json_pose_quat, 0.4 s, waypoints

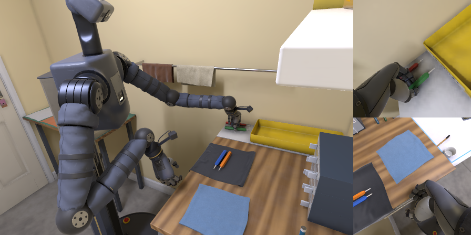R 329 -138 190, 40 60 -70, 14 -79 -60, 30, tips 14 24 124, 21 69 125, 4 70 125, -13 70 122, -28 71 109. L 671 248 153, 0 0 -100, -51 -86 0, 13, tips 15 -32 124, 21 -62 125, 4 -60 125, -13 -57 122, -27 -57 109. Base. Camera 363 -815 768, -3 90 -44, 100 -1 -8
{"right": {"position": [0.329, -0.138, 0.190], "rotation": [0.324, -0.921, 0.002, -0.216], "gripper": 0.030, "thumb": [0.014, 0.024, 0.124], "index": [0.021, 0.069, 0.125], "middle": [0.004, 0.070, 0.125], "ring": [-0.013, 0.070, 0.122], "little": [-0.028, 0.071, 0.109]}, "left": {"position": [0.671, 0.248, 0.153], "rotation": [0.000, -0.964, 0.267, -0.001], "gripper": 0.013, "thumb": [0.015, -0.032, 0.124], "index": [0.021, -0.062, 0.125], "middle": [0.004, -0.060, 0.125], "ring": [-0.013, -0.057, 0.122], "little": [-0.027, -0.057, 0.109]}, "base": [0.000, 0.000, 0.000]}

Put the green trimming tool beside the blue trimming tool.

{"right": {"position": [0.328, -0.138, 0.190], "thumb": [0.015, 0.025, 0.124], "middle": [0.004, 0.069, 0.125], "ring": [-0.012, 0.070, 0.122]}, "left": {"position": [0.665, 0.240, 0.190], "gripper": 0.000, "thumb": [0.015, -0.044, 0.121], "index": [0.021, -0.055, 0.123], "middle": [0.004, -0.056, 0.124], "ring": [-0.013, -0.056, 0.122]}, "base": [0.000, 0.000, -0.001]}
